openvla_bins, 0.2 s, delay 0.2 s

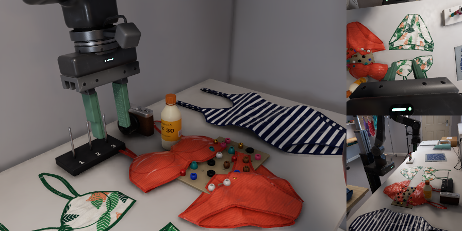R -99 15 523, 10 93 36, -68 33 -65, 41. Base. Camera 526, -1 -90 -45

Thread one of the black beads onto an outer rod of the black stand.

149 129 160 120 120 113 65 128 128 128
